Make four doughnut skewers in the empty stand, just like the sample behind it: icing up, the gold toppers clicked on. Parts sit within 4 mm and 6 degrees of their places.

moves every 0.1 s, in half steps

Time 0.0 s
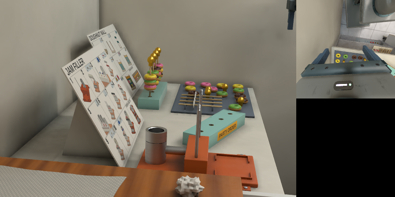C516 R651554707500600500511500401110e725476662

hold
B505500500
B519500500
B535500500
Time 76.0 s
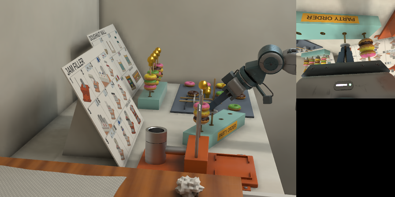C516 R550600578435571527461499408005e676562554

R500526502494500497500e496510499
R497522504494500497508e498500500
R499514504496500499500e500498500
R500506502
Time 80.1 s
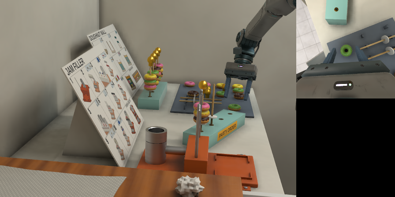C516 R582610643479586455409500542062e620510601

R498526500
R498534500
R498534500
R500530500
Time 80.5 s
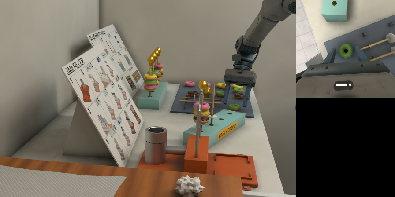C516 R582617643479586455409500542062e616514602

R500524500
R500514500
R500506502
hold
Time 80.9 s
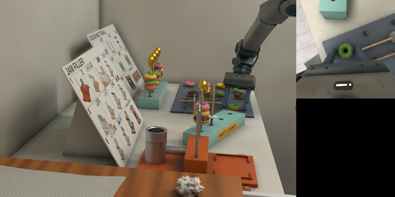C516 R582620643479586455409500542062e614516602

R500500500
R500500500500500500477
hold
hold
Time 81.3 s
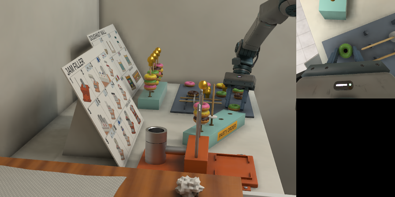C516 R582620643479586455409500542044e614516602

hold
hold
hold
hold
R496486489e512496488
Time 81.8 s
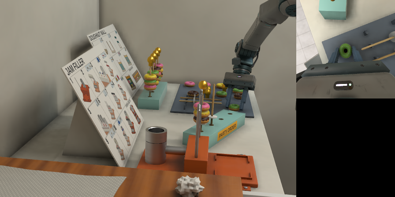C516 R582620643479586455409500542041e614516602

R489470478
R482448459500504500500
R476432446500510500500e577454464
R474422433500520500500e596454455
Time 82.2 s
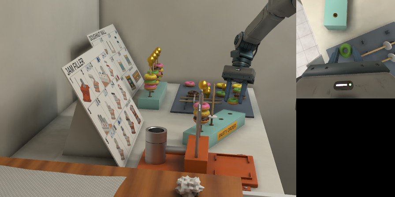C516 R579610636477587455411500545041e624510597

R473422427500530500500e607460452
R477428427500536500500e609468453
R479436432498538502500e605480454
R478440434498540502500e598494455
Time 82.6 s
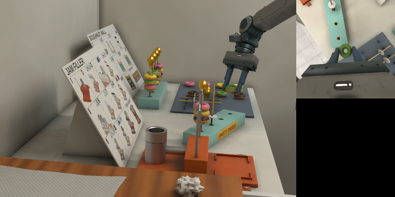C516 R574596623469587461422500562041e646503587

R478440434500540500500
R481440432500540500500
R479442430500540502500
R476446421498540502500e570540453
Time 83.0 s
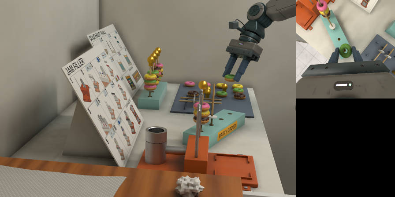C516 R570584609459587472443500582041e665506578

R474454411498538500500
R475470405500532500500
R476482409500526500500
R483494430498516500500
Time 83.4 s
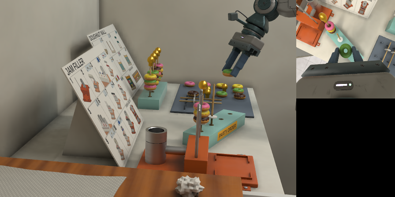C516 R565575588453587484466500594041e675516569

R489500456498510500500e505528481
R493502479
hold
R500500500
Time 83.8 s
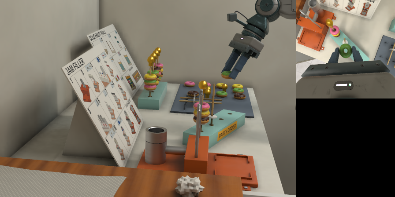C516 R563576581453587485471500596041e675520566

hold
hold
hold
hold
R486500496
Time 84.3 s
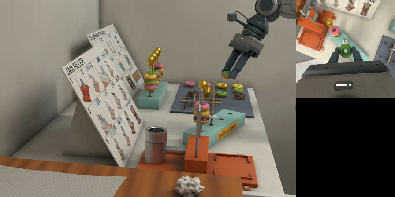C516 R563575582452587485471500596041e675519567

R471500491
R458502487
R454504484
R460508485
